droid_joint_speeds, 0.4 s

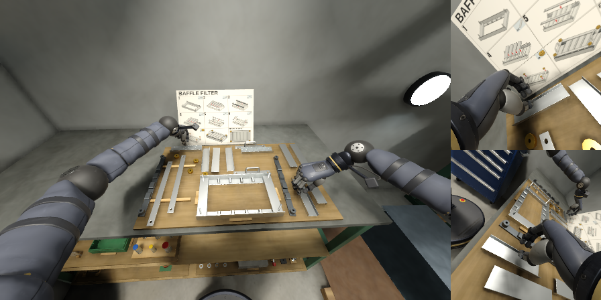R joints 60 68 -67 92 122 -72 -78, 470 -297 904, -1 12 -99, -3 99 12, 12, tips 15 33 125, 24 60 126, 6 60 126, -10 40 66, -21 39 60. L joints 72 25 -70 56 45 -54 38, 775 210 906, 12 0 -99, -99 -4 -12, 12, tips 15 -33 125, 24 -60 125, 6 -60 125, -10 -40 66, -22 -39 60. Torso joints 678. Base. Camera 135 -1 1398, 76 0 -65, -1 -100 0

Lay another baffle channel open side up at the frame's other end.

[0.00, -0.01, 0.00, -0.01, 0.00, 0.00, -0.01, 0.87, 0.000, 0.000, 0.000, 0.000, 0.000, 0.000, 0.000, 0.000, 0.000, 0.000, 0.000, 0.000, 0.000, 0.000, 0.000, 0.00, -0.02, 0.00, -0.05, 0.01, 0.03, -0.03, 0.88, 0.000, 0.000, 0.000, 0.000, 0.000, 0.000, 0.000, 0.000, 0.000, 0.000, 0.000, 0.000, 0.000, 0.000, 0.000, 0.000, 0.000, 0.000, 0.000]
